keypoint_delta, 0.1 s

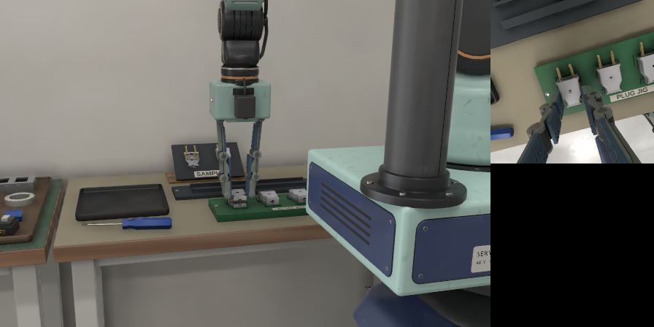R -9 274 922, -1 100 2, 98 0 22, 29. Base. Camera 1179, 0 25 97, 100 -1 0

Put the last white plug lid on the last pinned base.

R500502500507501502492501499
